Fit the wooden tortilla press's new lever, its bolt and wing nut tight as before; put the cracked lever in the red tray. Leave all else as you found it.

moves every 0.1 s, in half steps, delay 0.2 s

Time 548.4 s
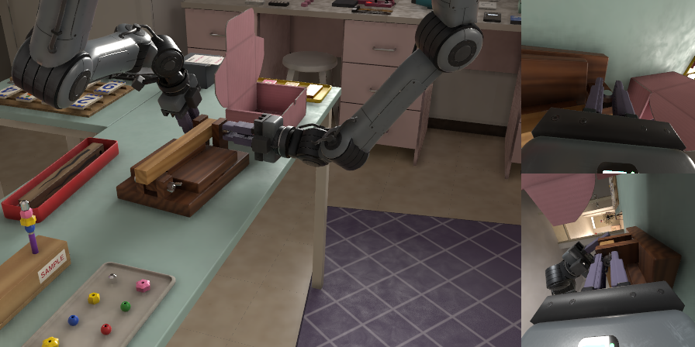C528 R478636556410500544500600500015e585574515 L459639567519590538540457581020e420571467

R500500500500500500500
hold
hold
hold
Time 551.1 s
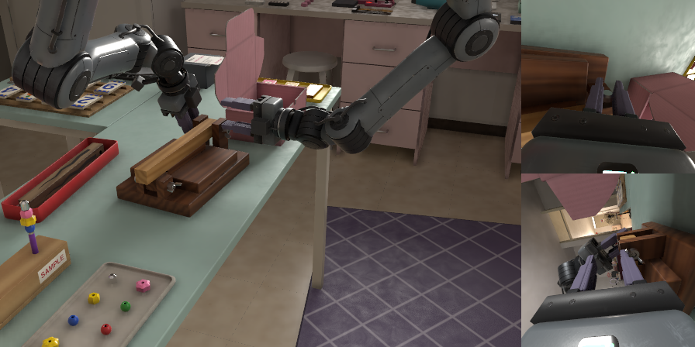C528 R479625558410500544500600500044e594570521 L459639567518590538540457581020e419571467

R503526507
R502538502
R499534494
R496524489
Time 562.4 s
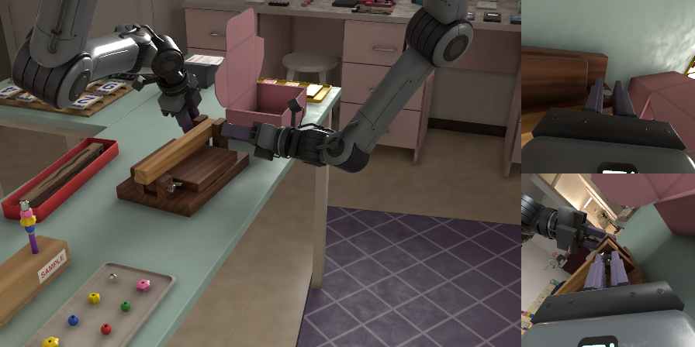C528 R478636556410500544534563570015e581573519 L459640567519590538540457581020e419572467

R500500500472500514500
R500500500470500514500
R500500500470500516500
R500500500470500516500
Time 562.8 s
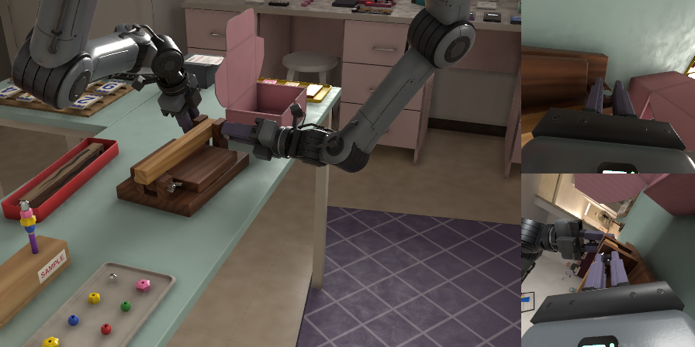C528 R478636556410500544527580553015e582574518 L459640567519590538540457581020e419571467

R500500500470500516500
R500500500470500516500
R500500500470500514500
R500498500470500514500
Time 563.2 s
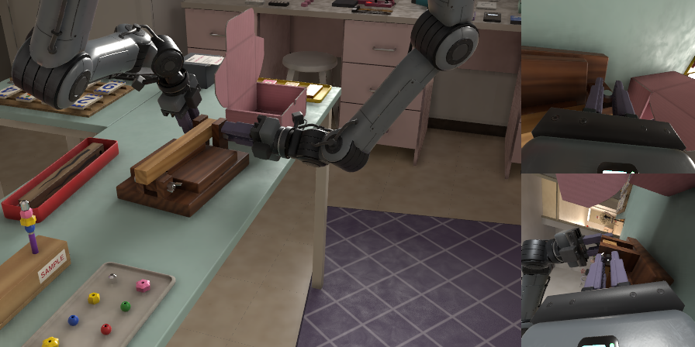C528 R478636556410500544517593534015e583574516 L459640567519590538540457581020e419571467

R500500500502500500500 L500500500500500500500
hold
hold
hold
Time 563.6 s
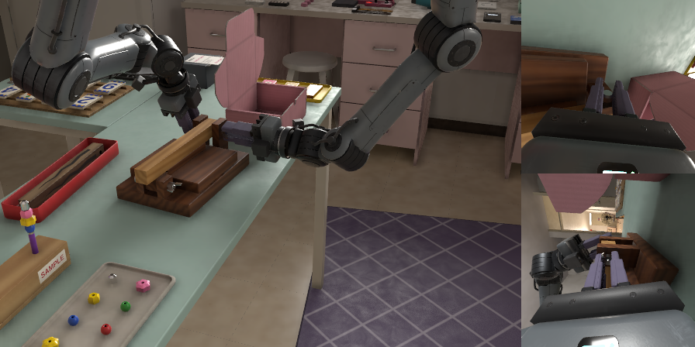C528 R478636556410500544513596526015e584574516 L459640567519590538540457581020e419571467

hold
R500500500494500503500
R500500500487500507500
R500500500483500507500
R500500500500500500500
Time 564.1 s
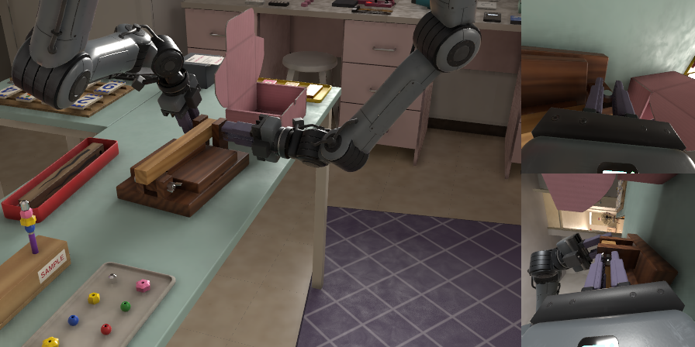C528 R478636556410500544511597522015e584574515 L459640567519590538540457581020e419571467

hold
hold
hold
hold
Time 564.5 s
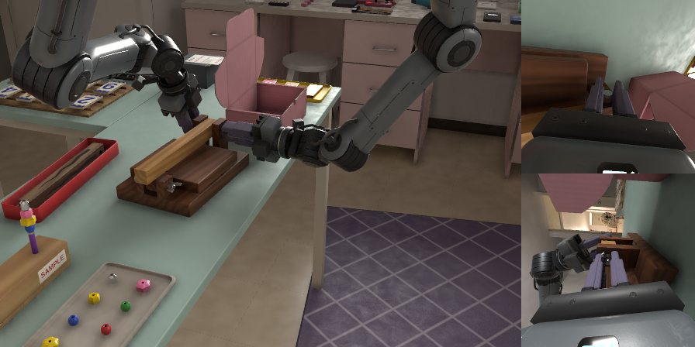C528 R478636556410500544511597522015e584574515 L459640567519590538540457581020e419572467

R500500500502500500529 L500500500500500500523
hold
hold
hold
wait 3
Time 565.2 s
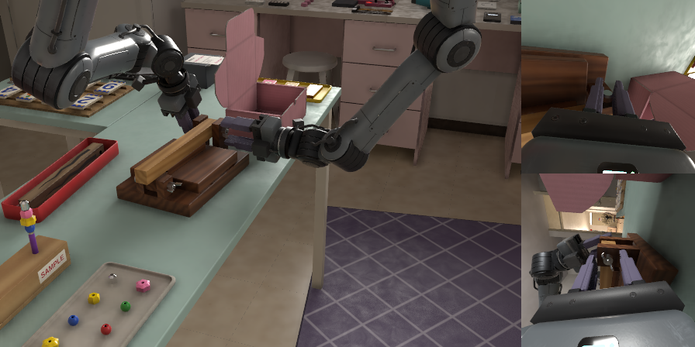C528 R478636556410500544511597523044e584574515 L459640567519590538540457581026e419572467

hold
hold
R504500497 L498496498
R511500494 L497488494
R526500487 L492472489
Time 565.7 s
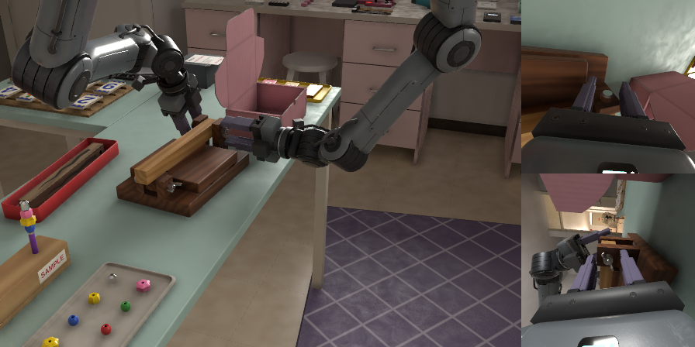C528 R478636556410500544511597523044e584574515 L459639567519590538540457581043e419571467

R543498480 L486452482
R554492473 L482440479
R556484471 L484434479
R554472473 L484432481
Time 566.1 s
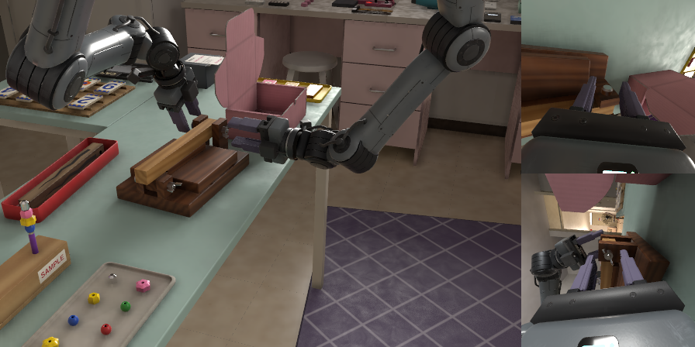C528 R485636552410500544511597522044e592573515 L456631564518590539540457581043e417571464

R552462476 L484430483
R546458477 L487432484e465478519
R541460480 L489436486e446462527
R528472485 L490452490e450462526
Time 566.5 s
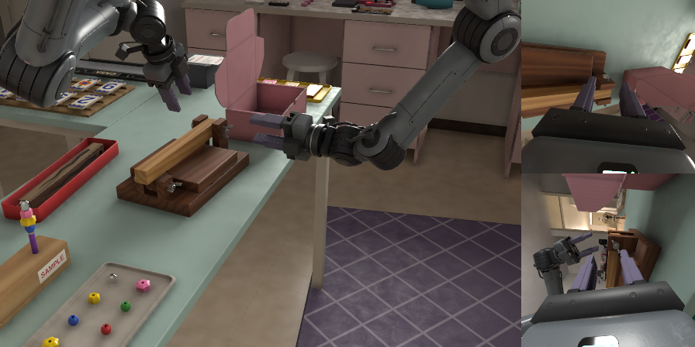C528 R497629546410500544511597522044e607568516 L453616559518590539540457581043e411568465

R517484493 L495472495e469474516
R507492497 L500488498e483486509
L500496500
hold
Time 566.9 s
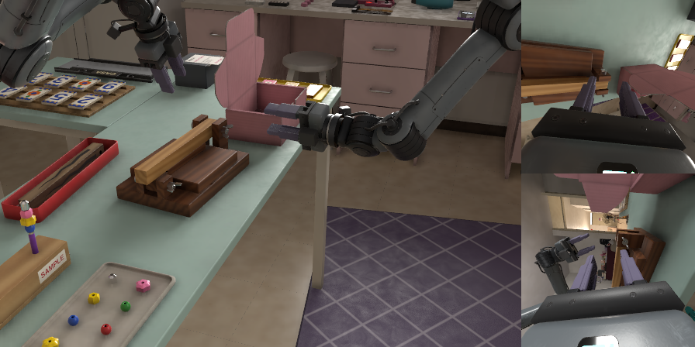C528 R503624543410500544511597523044e612565517 L451607557518590539540457581043e404562468

hold
hold
hold
hold
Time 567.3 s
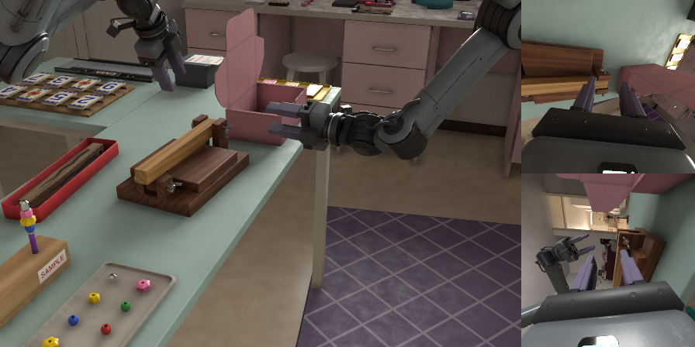C528 R503623543410500544511597523044e612565517 L451607557519590538540457581043e404562468

hold
hold
hold
hold
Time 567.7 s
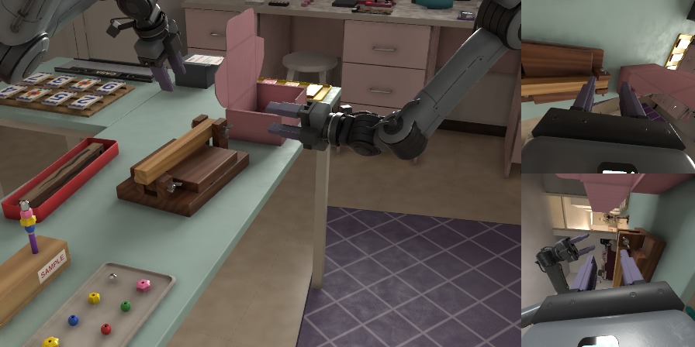C528 R503623543410500544511597523044e612565517 L451607557519590538540457581043e404562468

hold
hold
hold
hold
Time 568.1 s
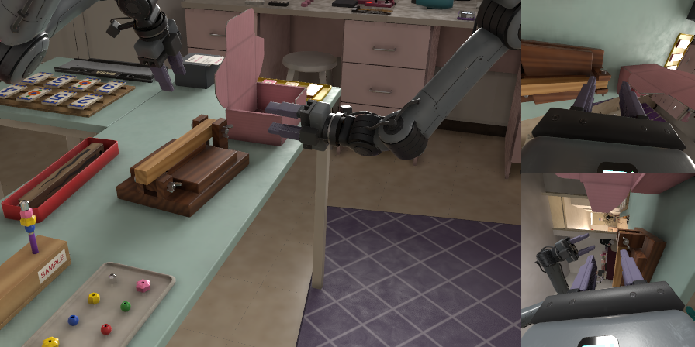C528 R503623543410500544511597523044e612565517 L451607557519590538540457581043e404562468

done
